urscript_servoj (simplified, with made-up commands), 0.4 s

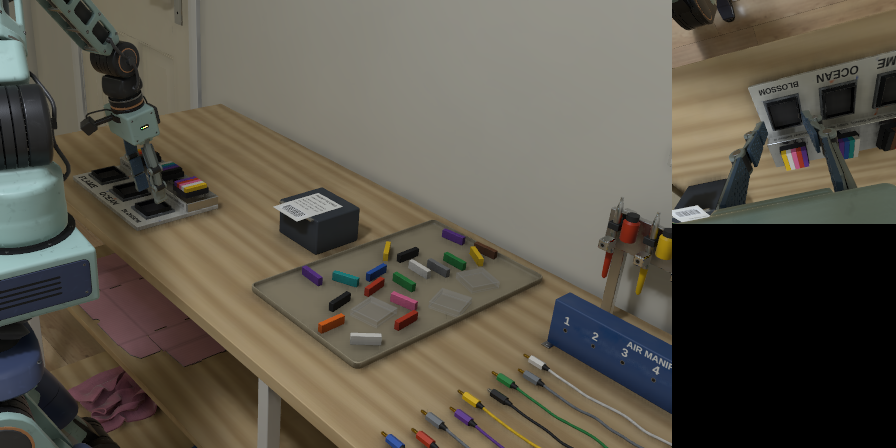R joints -79 50 -36 105 39 28 15, 388 387 829, 21 3 -98, -11 99 0, 60. Torso joints 368. Base. Camera -224 -1047 1533, 54 71 -45, 81 -58 6
servoj([-1.3833, 0.8659, -0.6279, 1.8380, 0.6887, 0.4917, 0.2646])
rq_move(144)
set_torso([0.368])
set_base([0.000, 0.000, 0.0000])

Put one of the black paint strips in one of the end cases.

servoj([-1.1965, 0.6730, -0.5561, 1.9719, 0.5950, 0.4730, -0.1005])
